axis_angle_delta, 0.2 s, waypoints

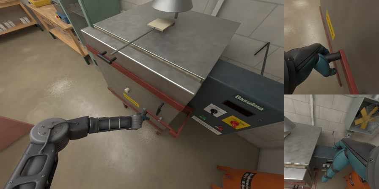R 274 -354 1700, 31 14 -94, 37 -93 -2, 96, tips 15 -12 123, 21 106 124, 4 106 125, -13 107 122. L 460 -103 983, -6 -70 -71, -67 -50 55, 28, tips 16 -27 123, 21 -70 125, 4 -72 125, -13 -70 122. Base. Camera 227 -15 1721, 52 -11 -85, -21 -98 0

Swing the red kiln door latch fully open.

right position: 0.0 0.0 0.0
left position: -0.2 -0.7 -1.9; rotation: -0.64 0.76 0.11 3.0; gripper: 2.7; thumb: 0.0 0.0 0.0; index: 0.0 0.2 0.0; middle: 0.0 0.3 0.0; ring: 0.0 0.2 0.0
base: 0.0 0.0 0.0
